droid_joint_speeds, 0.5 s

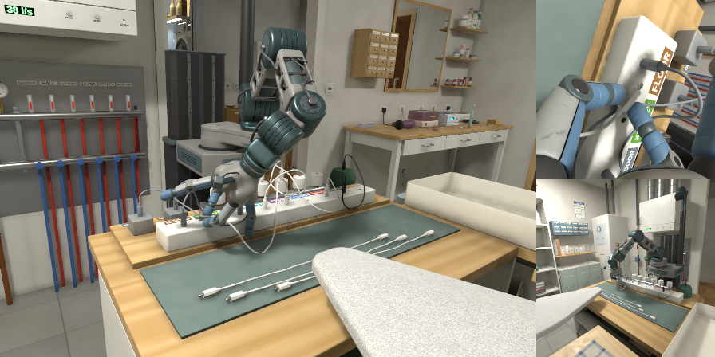R joints -18 35 49 91 53 50 140, 474 -231 863, -47 -40 -79, -87 36 34, 10, tips 0 -13 157, 111 0 148, 0 15 157, -111 0 148. Torso joints 587. Base. Camera 1180 -540 1180, -80 53 -28, 54 84 4

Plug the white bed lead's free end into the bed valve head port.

[-0.17, 0.56, -0.82, 0.42, -0.54, 0.24, 0.04, 1.00, 0.000, 0.003, -0.001, -0.021, 0.000, 0.011, 0.000, -0.007, -0.003, 0.016, 0.000, 0.009, -0.001, 0.000, 0.000, 0.000]
